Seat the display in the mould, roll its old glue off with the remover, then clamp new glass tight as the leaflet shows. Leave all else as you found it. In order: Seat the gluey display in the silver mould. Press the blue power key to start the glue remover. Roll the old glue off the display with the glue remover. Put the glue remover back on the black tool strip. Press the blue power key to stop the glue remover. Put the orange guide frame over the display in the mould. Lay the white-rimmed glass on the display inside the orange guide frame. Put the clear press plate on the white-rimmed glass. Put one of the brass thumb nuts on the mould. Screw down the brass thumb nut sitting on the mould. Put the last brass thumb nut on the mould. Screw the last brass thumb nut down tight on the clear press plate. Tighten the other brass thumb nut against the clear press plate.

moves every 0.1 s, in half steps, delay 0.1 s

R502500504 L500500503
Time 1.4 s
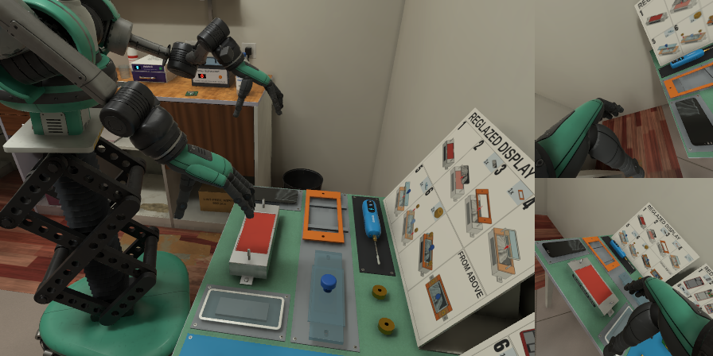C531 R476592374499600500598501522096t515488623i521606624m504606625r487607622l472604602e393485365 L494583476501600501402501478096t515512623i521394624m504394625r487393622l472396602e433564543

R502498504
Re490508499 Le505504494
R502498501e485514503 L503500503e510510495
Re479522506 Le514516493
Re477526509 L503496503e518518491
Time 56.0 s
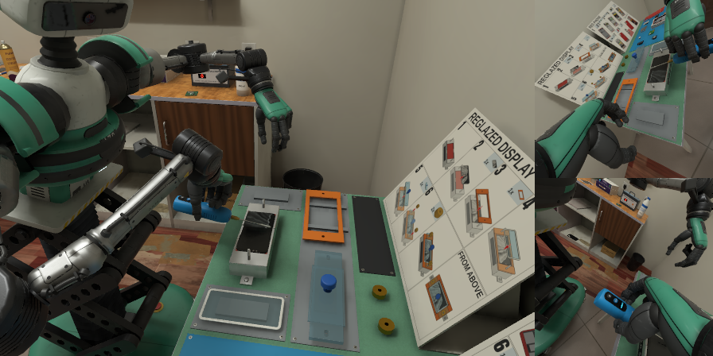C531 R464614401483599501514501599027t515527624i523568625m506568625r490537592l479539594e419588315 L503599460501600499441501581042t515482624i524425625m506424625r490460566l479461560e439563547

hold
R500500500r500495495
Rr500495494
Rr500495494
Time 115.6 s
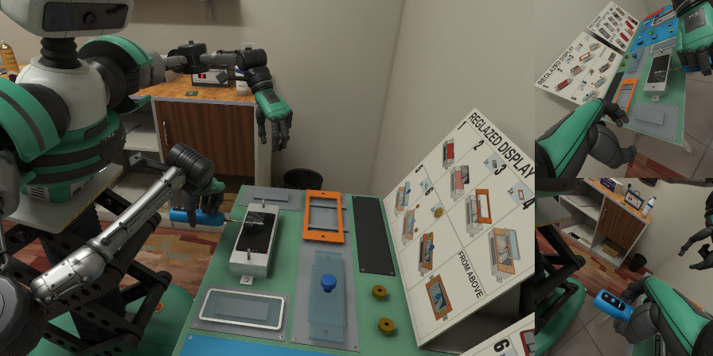C531 R460620407486599502513500599027t515527624i523568625m506568625r492534587l479539594e418593317 L503599460501600499441501581042t515482624i524425625m506424625r490460566l479461560e439564547

R500500503
hold
R500502503
R500502503
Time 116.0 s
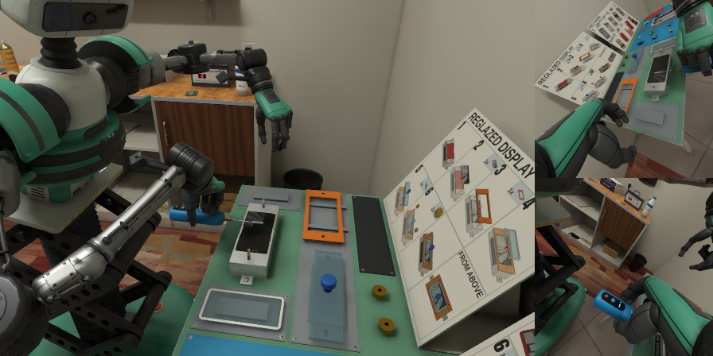C531 R460620407486599502513500599027t515527624i523568625m506568625r492534587l479539594e418593317 L503599460501600499441501581042t515482624i524425625m506424625r490460566l479461560e439564547

hold
R500500503
R500502503
R500502503
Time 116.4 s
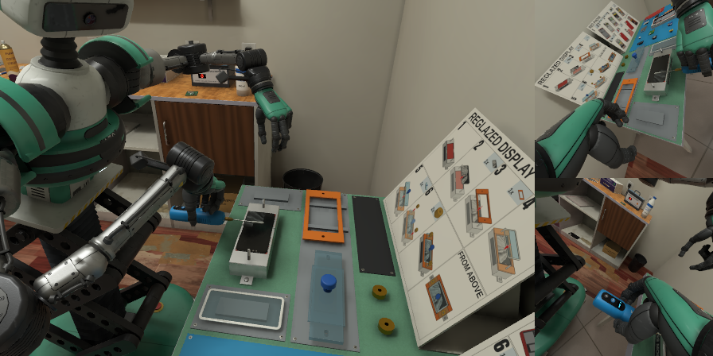C531 R460620408486599502513500599027t515527624i523568625m506568625r492534587l479539594e419593317 L503599460501600499441501581042t515482624i524425625m506424625r490460566l479461560e439564547

R500502503
hold
R500500503
hold
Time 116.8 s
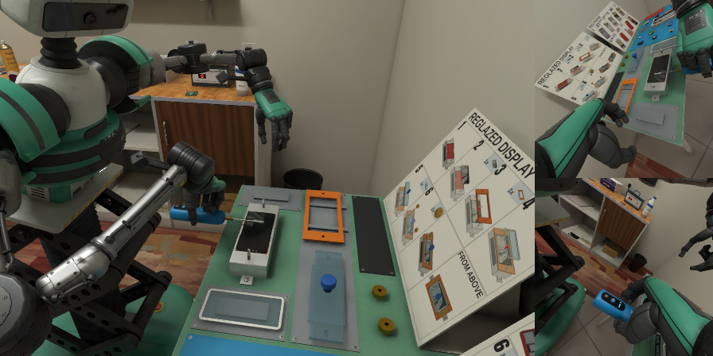C531 R460621408486599502513500599027t515527624i523568625m506568625r492534587l479539594e419593318 L503599460501600499441501581042t515482624i524425625m506424625r490460566l479461560e439564547

R500500503
hold
R499502502
R499502502
